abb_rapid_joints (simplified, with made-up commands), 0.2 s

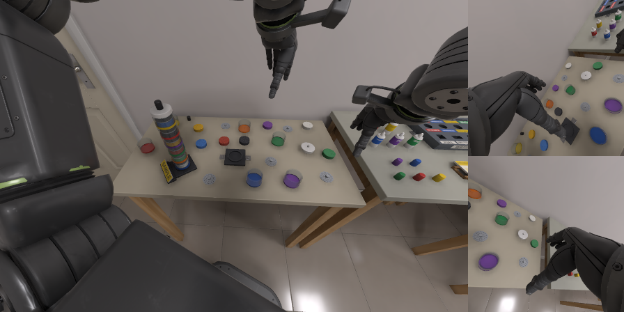R joints 139 36 -118 118 89 -67 80, 484 -98 248, 0 0 -100, 100 0 0, 81, tips 13 -10 103, 18 89 104, 3 90 105, -11 90 102, -24 88 86. L joints 147 34 -116 108 102 -71 68, 483 101 332, 0 0 -100, -100 -1 0, 81, tips 13 10 103, 18 -89 104, 3 -90 105, -11 -90 102, -24 -88 86. Torso joints 621. Base. Camera 123 35 489, 59 29 -75, 44 -90 0
T_ROB_R: MoveAbsJ [138.7,35.8,-117.9,117.5,88.7,-67.2,79.5], v10, fine, tool0;
T_ROB_R: g_MoveTo 80.6;
T_ROB_R: Set_thumb [12.6,-10.4,103.3];
T_ROB_R: Set_index [17.7,89.0,104.3];
T_ROB_R: Set_middle [3.3,89.7,105.3];
T_ROB_R: Set_ring [-10.5,90.0,102.2];
T_ROB_R: Set_little [-23.7,87.9,85.7];
T_ROB_L: MoveAbsJ [147.3,34.0,-116.4,107.8,102.0,-71.5,68.3], v10, fine, tool0;
T_ROB_L: g_MoveTo 80.6;
T_ROB_L: Set_thumb [12.7,10.4,103.3];
T_ROB_L: Set_index [17.7,-89.1,104.2];
T_ROB_L: Set_middle [3.3,-89.6,105.2];
T_ROB_L: Set_ring [-10.6,-90.1,102.1];
T_ROB_L: Set_little [-23.7,-87.9,85.7];
Set_torso [621.0];
Set_base [0.0,0.0,0.0];

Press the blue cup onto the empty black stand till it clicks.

T_ROB_R: MoveAbsJ [138.6,35.6,-117.9,117.2,88.8,-67.1,79.2], v30, fine, tool0;
T_ROB_R: Set_thumb [12.5,-10.3,103.3];
T_ROB_R: Set_index [17.8,89.0,104.3];
T_ROB_R: Set_ring [-10.6,89.9,102.2];
T_ROB_R: Set_little [-23.7,87.8,85.8];
T_ROB_L: MoveAbsJ [147.1,34.1,-116.5,107.6,101.9,-71.4,68.1], v30, fine, tool0;
Set_base [3.2,1.9,0.6];
